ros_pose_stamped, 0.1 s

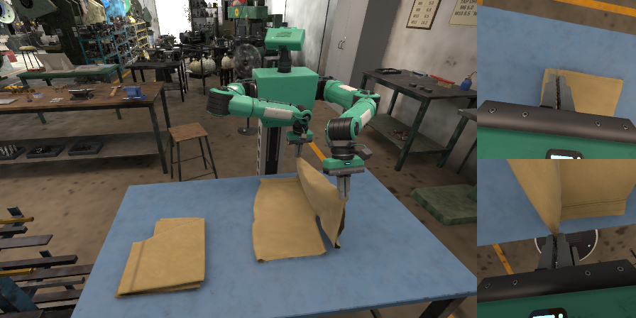R 412 -3 961, 0 3 -100, 1 -100 -3, 4. L 832 -3 1063, 40 4 -92, 1 -100 -4, 3. Base. Camera 1361 -388 1564, -84 8 -54, 11 99 -1
right_pose: {position: {x: 0.4116, y: -0.0035, z: 0.9606}, orientation: {x: -1.000, y: -0.005, z: 0.002, w: 0.014}}
right_gripper: {position: 0.0044}
left_pose: {position: {x: 0.8325, y: -0.0034, z: 1.0635}, orientation: {x: -0.979, y: 0.000, z: -0.203, w: 0.019}}
left_gripper: {position: 0.0034}
base: {forward: 0.0000, left: 0.0000, turn_left: 0.000}

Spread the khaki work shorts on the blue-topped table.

right_pose: {position: {x: 0.4108, y: -0.0033, z: 0.9609}, orientation: {x: -1.000, y: -0.005, z: 0.002, w: 0.015}}
right_gripper: {position: 0.0013}
left_pose: {position: {x: 0.8325, y: -0.0025, z: 1.0643}, orientation: {x: -0.979, y: 0.000, z: -0.203, w: 0.020}}
left_gripper: {position: 0.0021}
